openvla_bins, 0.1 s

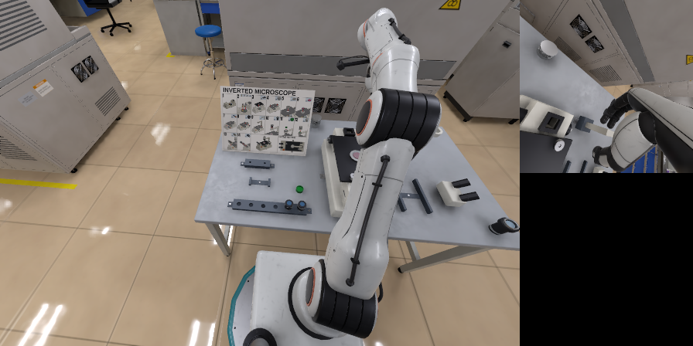R 476 -260 762, 34 86 38, 47 -51 72, 51, tips 21 28 177, 33 100 178, 9 100 178, -14 57 94, -31 55 85. Base. Camera 1435, 0 -60 -80

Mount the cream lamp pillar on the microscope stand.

144 133 131 134 105 132 77 128 128 128 128 126 128 128 128 128 128 128 128 128 128 128 128 128 128
